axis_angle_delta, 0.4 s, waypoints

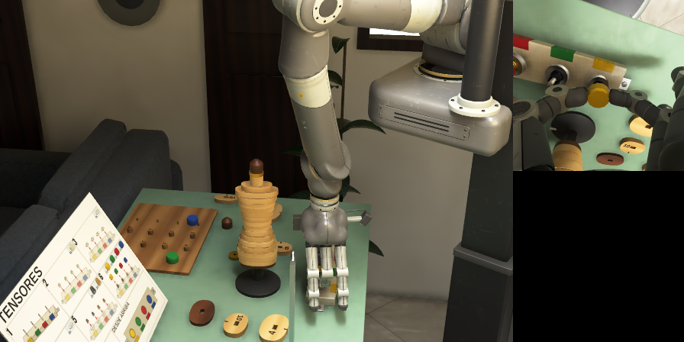R 205 228 56, 1 0 -100, -67 74 0, 24, tips 0 -25 157, 30 104 172, 0 22 160, -30 103 172. Base. Camera -520 1336 981, 56 -69 -45, -78 -63 -1

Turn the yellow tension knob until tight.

position: 0.0 0.0 0.0; rotation: 0.00 0.00 1.00 14.0; gripper: 2.7; thumb: 0.0 -0.2 0.0; index: 0.0 0.3 -0.2; middle: 0.0 0.3 0.0; ring: 0.0 0.3 -0.2
base: 0.0 0.0 0.0
